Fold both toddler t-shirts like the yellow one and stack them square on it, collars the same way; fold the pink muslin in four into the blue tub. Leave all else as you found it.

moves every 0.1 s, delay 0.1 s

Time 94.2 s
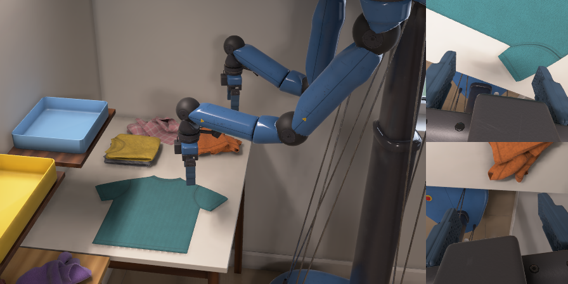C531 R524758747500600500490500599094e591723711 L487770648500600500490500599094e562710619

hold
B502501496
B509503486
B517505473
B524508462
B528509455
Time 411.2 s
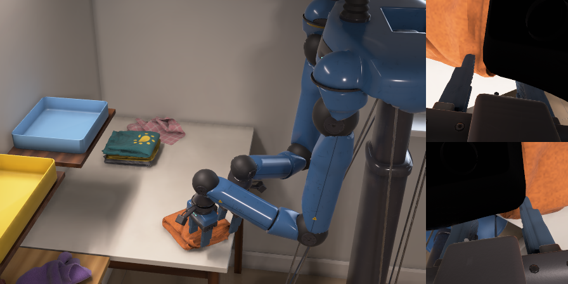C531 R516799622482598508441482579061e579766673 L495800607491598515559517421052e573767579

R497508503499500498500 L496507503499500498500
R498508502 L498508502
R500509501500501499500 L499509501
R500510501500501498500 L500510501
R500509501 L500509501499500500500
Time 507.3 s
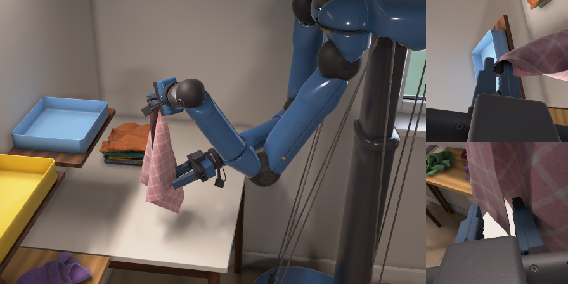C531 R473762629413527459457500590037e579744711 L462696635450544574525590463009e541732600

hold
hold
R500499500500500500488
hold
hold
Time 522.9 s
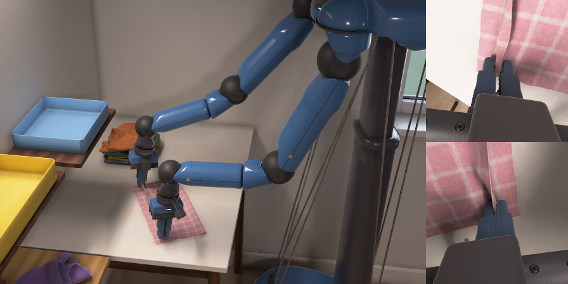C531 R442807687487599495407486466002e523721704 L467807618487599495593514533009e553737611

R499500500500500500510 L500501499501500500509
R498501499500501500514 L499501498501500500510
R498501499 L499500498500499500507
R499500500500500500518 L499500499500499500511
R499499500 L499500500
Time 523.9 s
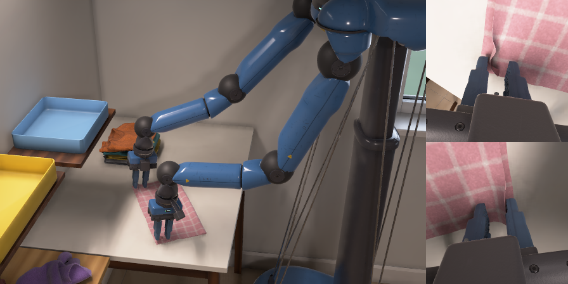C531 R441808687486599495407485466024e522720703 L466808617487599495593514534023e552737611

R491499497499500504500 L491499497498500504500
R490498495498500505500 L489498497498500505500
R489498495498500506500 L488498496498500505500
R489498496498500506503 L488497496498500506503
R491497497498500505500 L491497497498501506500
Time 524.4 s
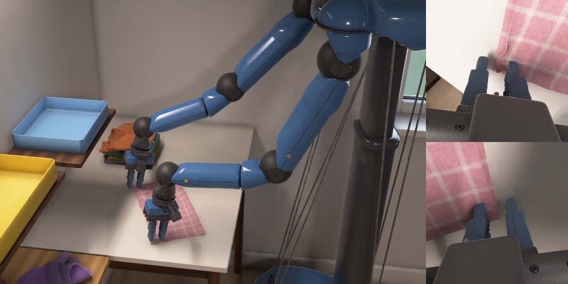C531 R435807684477597492409476467024e520718703 L460807615478597492591523534023e551737611

R494496498498500505509 L494497498498501505510
R497494499499500504500 L497493499499500504500
R499490500499500503517 L500489500499500503507
R501485499499500503500 L501485500499500503500
R502482500499500502504 L501482501499500502504
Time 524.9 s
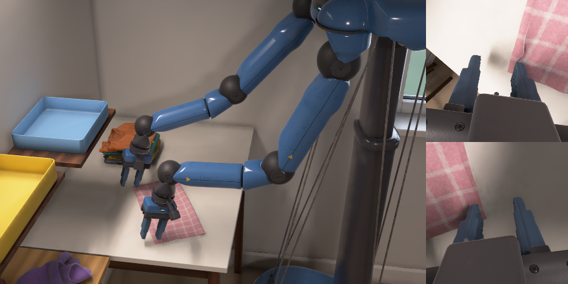C531 R432804684470595489411469468041e524722704 L457804614471595490589531532040e553738611

R502483500499500502500 L502483502500500502500
R502487500 L502487502
R502493499 L501493501
hold
hold
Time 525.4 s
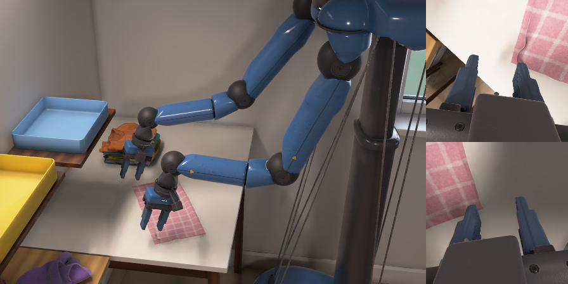C531 R433796683467594488412465468045e529726705 L458796615468594489588534532044e556739611

hold
hold
hold
R505497501501504499500 L503503502500500498500
R510495501501508497500 L505506504501500495500
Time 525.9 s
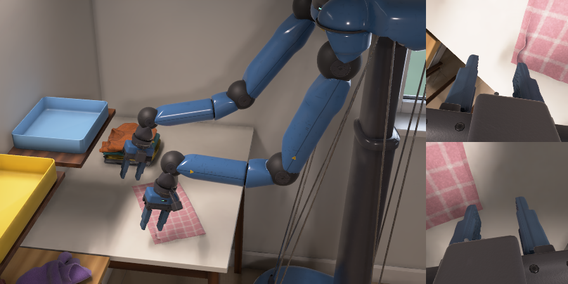C531 R433796684468594489411466469045e529726705 L458797615468594489589533532044e556739611

R515494501501510495500 L506509505502500492500
R520493500501513494500 L506512504503500490500
R524494500501515494500 L504513502503500490500
R526494499501516494500 L501513499502500492500
R527495499501517494500 L498512497502500494500
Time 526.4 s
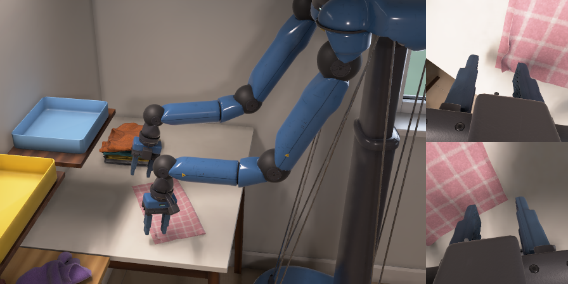C531 R446793684477597498403477494045e537731704 L461804617485599494593516533044e548735611

R528496498500517495500 L496510495502500495500
R528498497500516495500 L495507494502500496500
R526499497500515495500 L495504493
R520499497499513497500 L495502493
R515499498499510498500 L496501494500500500500
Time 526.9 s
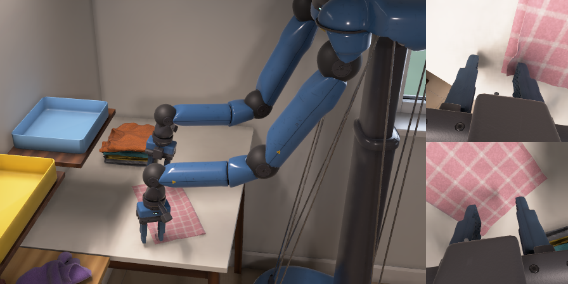C531 R460791682485599504404484523045e545735704 L458808613491600496594510534044e541732610

R509500499500505498500 L498500496
L499499499
hold
hold
L500500500
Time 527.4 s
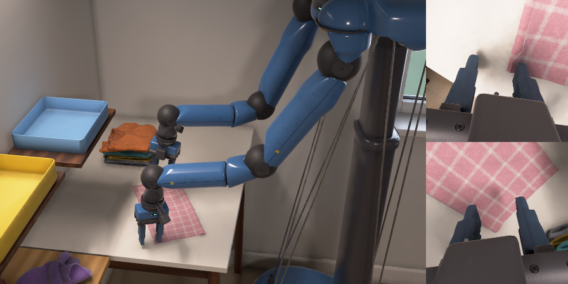C531 R462791682487599504405486527045e546736703 L457808612491600496594510534044e540731610

L500501500
L500501500
L500502500
hold
L501501500
L500501500
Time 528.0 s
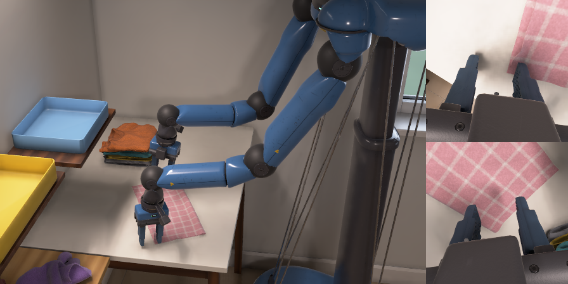C531 R462791682487599504405486527045e546736703 L457809612491600496594510534044e540731610

hold
hold
hold
R504500498500503500500 L501493500500500499500
R509500496499506499500 L501485500500501499500
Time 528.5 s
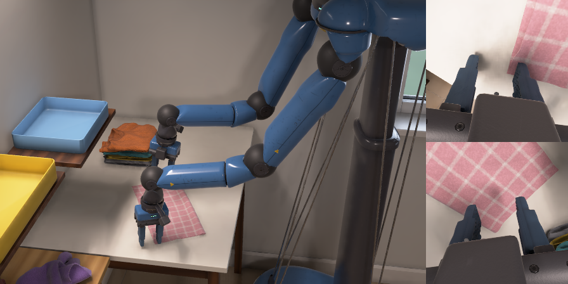C531 R462791682487599504405486529045e546736703 L457808612492600496594509534044e540731610

R513500494499509498500 L501479501
R516501492499511498500 L502477502500503500500
R517502491499511498500 L502482503500507499500
R516502491499509498500 L502489505500511498500
R515501491499508498500 L502492508500515499500
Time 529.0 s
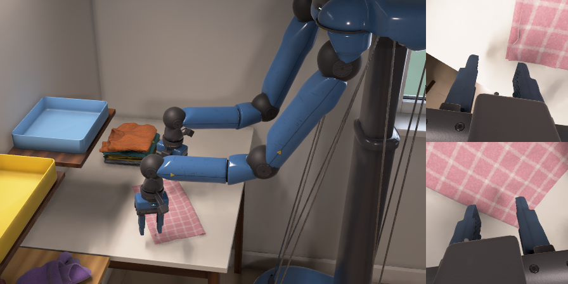C531 R470792678491599505411490545045e550737703 L458798613492600497596508526044e542732610

R514502491499508498500 L502493510500517499500
R514502491499508499500 L503494512500517498500
R514502491499508499500 L503494515500518498500
R513502491499508498500 L504495516500518499500
R513502491499508498500 L504496516500517499500
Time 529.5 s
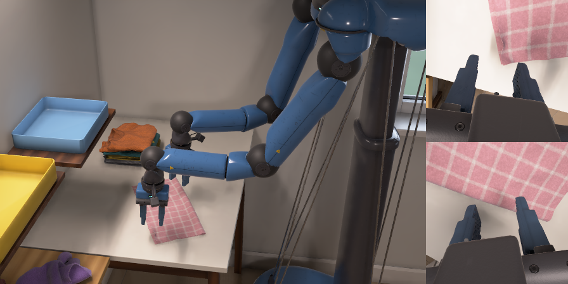C531 R478793673494600504419493559045e554739703 L459795620494600499600506493044e542732612

R512502491499508499500 L504497517500517499500
R512502491499508499500 L503498517500518499500
R511502491498508499500 L503499516501518498500
R511502492498508499500 L504499514501517498500
R510502492498507500500 L504499513501516498500
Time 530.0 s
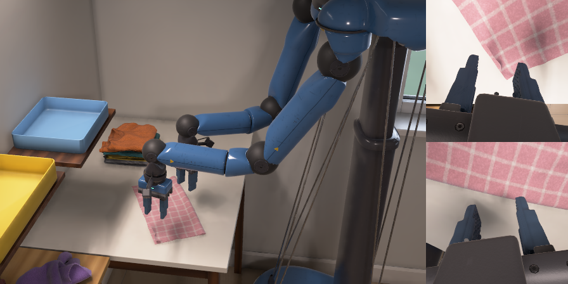C531 R485794668497600502431496572045e558740702 L461794630497600501590503457044e542732615

R509502491498506501500 L504500513501516498500
R508502491498506501500 L504501513501516498500
R508502491497507502500 L504502513502516497500
R507502491497507502500 L504502513502516497500
R507502492497506502500 L505503512502517497500
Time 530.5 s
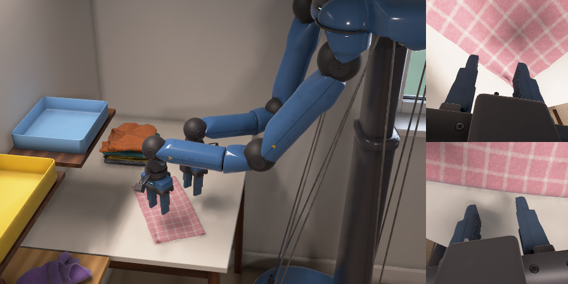C531 R489796662494600498441498580045e562741703 L464795637503600504572500431044e540730618

R507502492497506502500 L505504512501516497500
R506503492498506501500 L504504511501515498500
R504502493498505501500 L504504509501513498500
R503501495498504501500 L503504507501510498500
R502501497 L501502504501505499500
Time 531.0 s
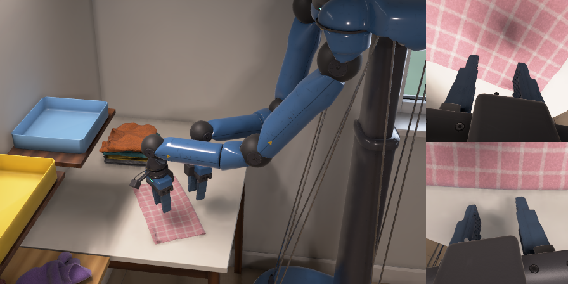C531 R492797659491599495449500586045e565741704 L466797642509600504553499415044e538729620

R501500499500501500500
hold
hold
hold
hold
B502503495
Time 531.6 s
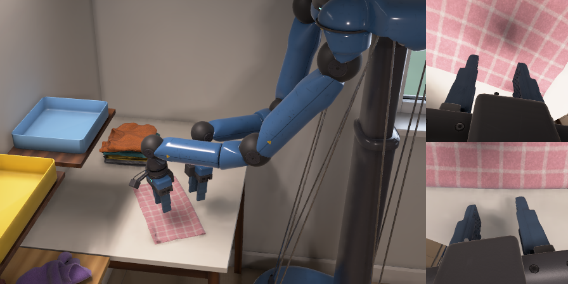C531 R492797658491599495450500587045e565742704 L466797643509599505550499414044e537728620

B509512481
B517523464
B523530453
B523530452
B519525460
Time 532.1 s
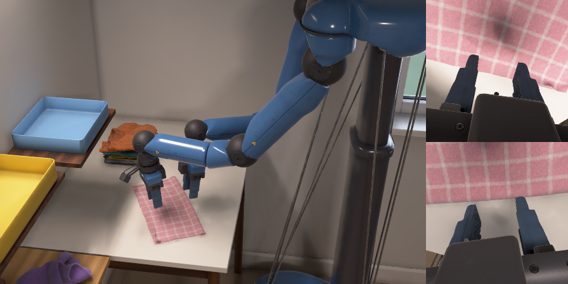C531 R485797661490599496461500592045e563742699 L457797649510599504540499408044e527728618

B511514476
hold
hold
hold
hold
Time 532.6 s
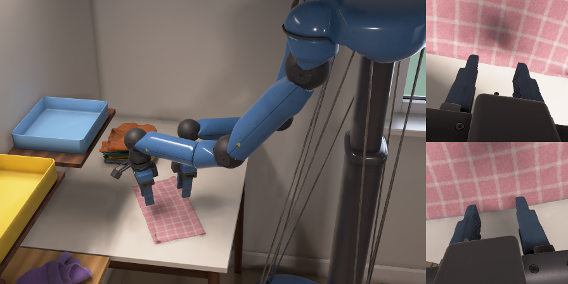C531 R482797663490599496466500594045e561742695 L453797653510599503534499406044e518728617

hold
hold
hold
hold
hold
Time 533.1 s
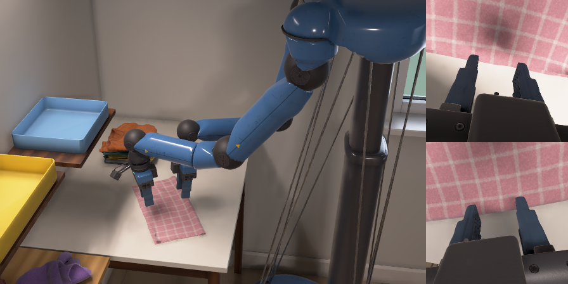C531 R481797662490599497466500594045e561742695 L452797652510599503535499406044e519728617

hold
R500504500 L499504499
R500508499 L499509499
R500512500 L499512500500500501500
R501515501500500499500 L499514501
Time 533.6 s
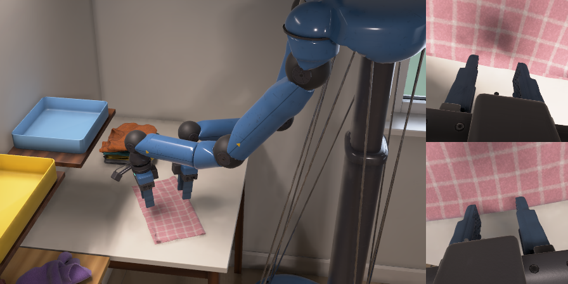C531 R481799663490599496466500594045e561742695 L452800652510599503535499406044e518728617

R502516502 L499515501500501501500
R502515501 L499514500
R501512501 L500512500
R501509500 L499509500500500501500
R500505500 L499504500
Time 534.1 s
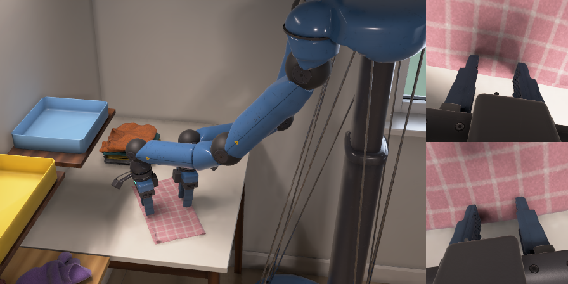C531 R482808663491600496466500594045e561742695 L452808653508600503534500406044e516726618

hold
hold
L501500500
hold
L500502500
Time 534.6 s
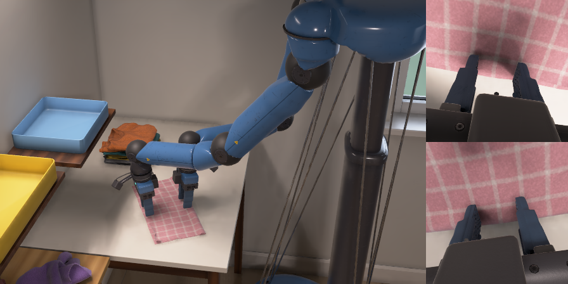C531 R482808663491600496466500594045e561742695 L452808653508600503534500406044e516727618

R500502500 L500503500
R500503500 L500503500
R500502500 L500503500
R500502500 L501503500
R500502500501500500490 L501503500500500500490
